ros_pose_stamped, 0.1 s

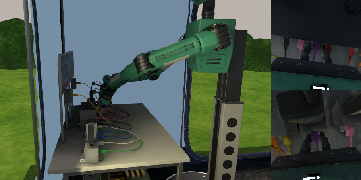R 779 -293 49, 35 6 -93, 18 -98 0, 27. L 728 -13 50, 35 6 -93, 17 -99 0, 27. Base. Camera 519 1385 509, -2 -98 -20, -100 2 2
right_pose: {position: {x: 0.7788, y: -0.2930, z: 0.0492}, orientation: {x: -0.980, y: -0.088, z: -0.180, w: 0.014}}
right_gripper: {position: 0.0266}
left_pose: {position: {x: 0.7281, y: -0.0130, z: 0.0498}, orientation: {x: -0.980, y: -0.083, z: -0.181, w: 0.014}}
left_gripper: {position: 0.0268}
base: {forward: 0.0000, left: 0.0000, turn_left: 0.000}

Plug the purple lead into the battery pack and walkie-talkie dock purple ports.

right_pose: {position: {x: 0.7790, y: -0.2928, z: 0.0496}, orientation: {x: -0.980, y: -0.088, z: -0.179, w: 0.013}}
right_gripper: {position: 0.0310}
left_pose: {position: {x: 0.7275, y: -0.0133, z: 0.0505}, orientation: {x: -0.980, y: -0.083, z: -0.181, w: 0.015}}
left_gripper: {position: 0.0300}
